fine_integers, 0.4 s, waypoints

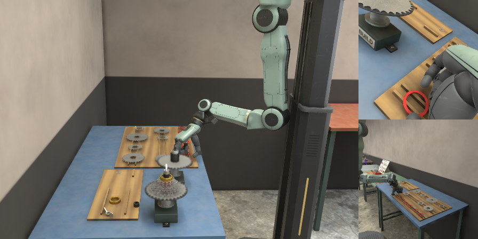R 392 -12 26, -11 20 -97, 88 48 0, 31, tips 21 21 131, 21 91 132, 8 53 90, -13 48 80. Base. Camera 298 1452 678, 9 -95 -30, -99 -10 2
39188,-1192,2566,-14958,-25302,-1676,3117,2147,2134,13092,2141,9072,13227,807,5250,8959,-1328,4842,7983,0,0,0

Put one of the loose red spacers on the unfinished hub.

39199,-1223,1472,-14975,-25308,-1682,3127,2149,2173,12992,2122,9072,13219,813,5266,8977,-1328,4851,8024,2,0,0
